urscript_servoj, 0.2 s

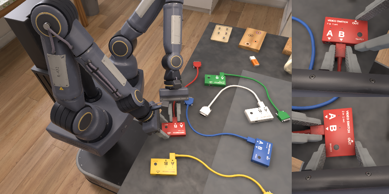R joints 97 -36 115 141 94 13 91, 355 -72 18, 46 19 -87, 38 -92 0, 55. L joints 14 34 36 132 52 -4 71, 375 -13 18, 27 -64 -72, -92 -39 0, 19. Torso joints 398. Camera 505 -470 767, -29 54 -79, 92 39 -8
servoj([1.6863, -0.6211, 2.0084, 2.4618, 1.6401, 0.2183, 1.5821]) # right
rq_move(128) # right
servoj([0.2379, 0.5881, 0.6249, 2.3068, 0.9088, -0.0613, 1.2414]) # left
rq_move(212) # left
set_torso([0.398])

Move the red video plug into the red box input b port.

servoj([1.6882, -0.6232, 2.0074, 2.4625, 1.6441, 0.2161, 1.5839]) # right
rq_move(103) # right
servoj([0.2247, 0.5768, 0.6081, 2.3080, 0.9154, -0.0490, 1.2422]) # left
rq_move(177) # left
